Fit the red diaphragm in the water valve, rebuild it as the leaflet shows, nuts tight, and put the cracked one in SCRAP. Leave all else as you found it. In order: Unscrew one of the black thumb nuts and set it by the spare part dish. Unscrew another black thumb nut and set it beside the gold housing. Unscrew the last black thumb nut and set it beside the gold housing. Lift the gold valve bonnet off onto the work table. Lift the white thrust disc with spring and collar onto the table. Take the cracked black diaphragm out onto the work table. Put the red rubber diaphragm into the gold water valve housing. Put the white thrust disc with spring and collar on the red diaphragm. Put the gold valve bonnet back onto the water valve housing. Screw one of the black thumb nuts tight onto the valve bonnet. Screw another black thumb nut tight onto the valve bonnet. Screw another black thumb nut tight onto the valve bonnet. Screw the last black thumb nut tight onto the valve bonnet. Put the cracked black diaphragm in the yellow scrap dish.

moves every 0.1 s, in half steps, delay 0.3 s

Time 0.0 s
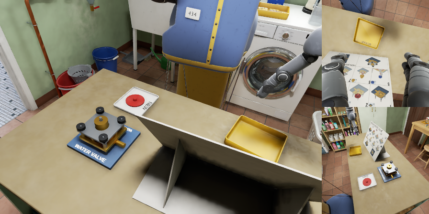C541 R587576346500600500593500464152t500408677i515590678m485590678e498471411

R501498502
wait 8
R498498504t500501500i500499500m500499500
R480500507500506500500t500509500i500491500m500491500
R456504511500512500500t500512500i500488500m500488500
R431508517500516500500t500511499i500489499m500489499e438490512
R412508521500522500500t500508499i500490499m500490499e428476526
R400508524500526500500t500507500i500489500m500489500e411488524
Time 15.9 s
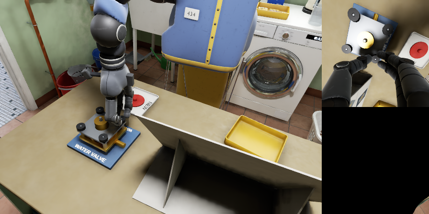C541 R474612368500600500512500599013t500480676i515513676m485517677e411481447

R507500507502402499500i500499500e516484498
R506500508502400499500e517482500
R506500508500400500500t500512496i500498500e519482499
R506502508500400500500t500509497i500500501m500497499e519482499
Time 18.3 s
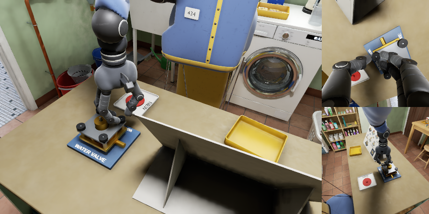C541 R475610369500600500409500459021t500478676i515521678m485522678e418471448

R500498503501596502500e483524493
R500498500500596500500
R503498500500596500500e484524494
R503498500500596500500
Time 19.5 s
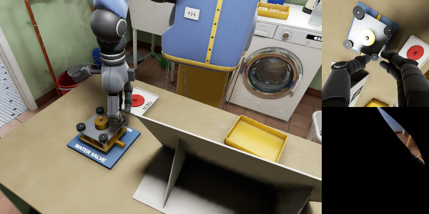C541 R474610369500600500519500598025t500476676i515523678m485523678e407486447

R502496503500594500500e493514497
R502500503501596502500
R503498500500596503500
R503498500500596500500e490520497
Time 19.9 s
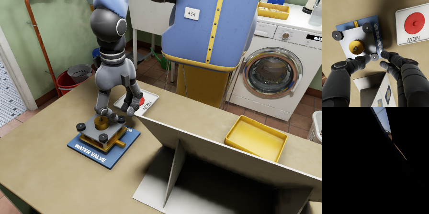C541 R474610369501600500577500564025t500476676i515523678m485523678e405488447

R504498502500594500500
R505496504500594500500
R504498502500596500500e489522495
R503498500500594500500
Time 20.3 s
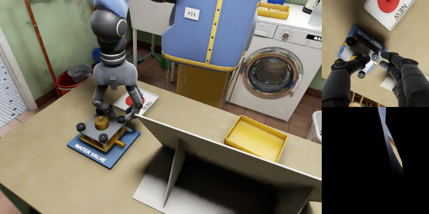C541 R474610369500600500600500497025t500476676i515523678m485523678e404492446

R504502502501594502500
R504506502501596502500e493522493
R503506500500584500500
R504502502500548500500
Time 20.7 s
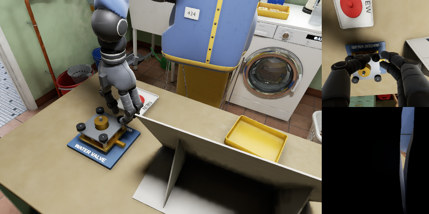C541 R475610369500600500573500432025t500476676i515523678m485523678e402496445

hold
hold
R503502500t500501500i500498500m500499500e503494500
R503506500t500509500i500495500m500491500e507486503
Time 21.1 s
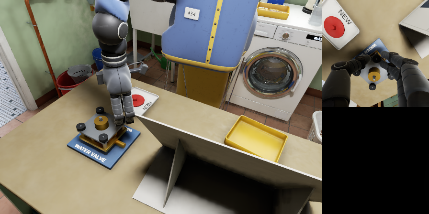C541 R475611369500600500533500406025t500476676i515523678m485523678e401500444

R501504502m500490500e507486503
Rt500504500i500495500m500501500e507486503
R502500503t500499500i500495500
R504502502500494500500i500495500
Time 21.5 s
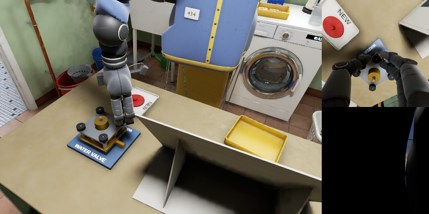C541 R475612369500600500533500406019t500480676i515521678m485521678e402498444

R503502500500460500500t500505499i500498499m500493499
R501498502500424500500t500509497i500497498m500490498e505488504
R501496502500406500500i500497498
R503496500500404500500t500509497i500497499e507484503
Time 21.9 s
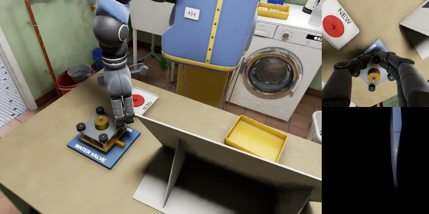C541 R475613369500600500538500408017t500480677i515516678m485523678e403495444

R503496500500406500500t500510496i500496498m500490497
R503498500500410500500t500512496e505486504
R504498499499410498500t500513495i500496499m500490497e498500504
R506496501499408498500i500498500
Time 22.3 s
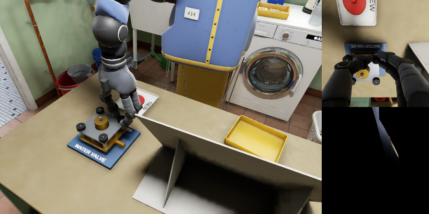C541 R474613369500600500588500453014t500481677i515514677m485520678e404492445

R506498501500406500500
R507498500500406500500
R508496501500402500500e510482503
R508498501500404500500
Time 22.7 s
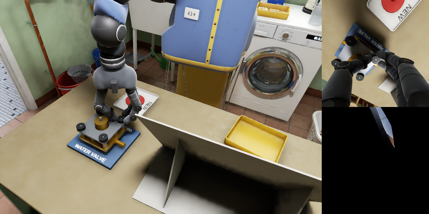C541 R474613369500600500598500519013t500481677i515513677m485519678e405490446

R510498503500404500500e511482502
R510498503500404497500e511482502
R508498504502404499500
R509498506500404500500
